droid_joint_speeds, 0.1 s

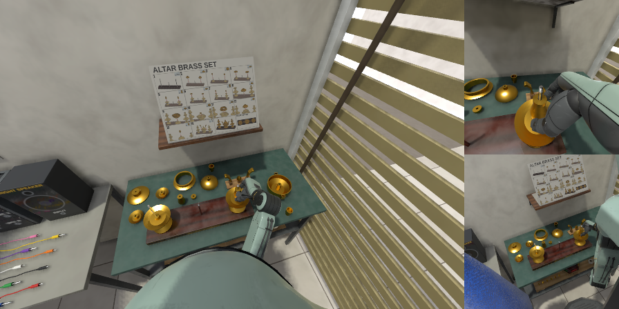R joints 37 -3 121 30 -83 6, 519 -142 168, 22 44 -87, 89 -45 0, 24, tips 20 27 149, 20 86 150, 8 54 76, -14 51 68. Torso joints 721. Base. Head -12 46. Camera 109 -17 902, 67 -15 -72, -21 -98 0

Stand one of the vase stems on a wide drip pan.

[0.28, 0.12, 0.04, 0.15, -0.27, -0.13, 0.69, -0.005, -0.031, 0.000, -0.005, 0.040, -0.002, 0.000, 0.000, 0.031, 0.000, -0.005, 0.026, 0.000, 0.000, 0.000, 0.00, 0.00, 0.00]
